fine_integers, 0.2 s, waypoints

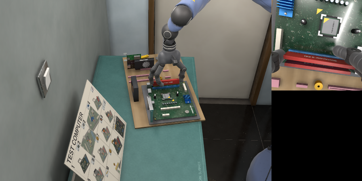R 809 -44 877, -1 12 -99, 95 31 3, 104, tips 0 -68 176, 15 38 177, -15 80 176. Base. Camera 830 1218 1939, 8 -74 -67, -100 -9 -3
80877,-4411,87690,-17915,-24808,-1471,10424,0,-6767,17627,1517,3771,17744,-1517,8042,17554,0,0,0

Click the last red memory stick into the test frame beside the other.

80875,-4451,87675,-17893,-24797,-1473,6938,0,-4867,17627,1517,4971,17844,-1517,4742,17854,-5,-6,-1
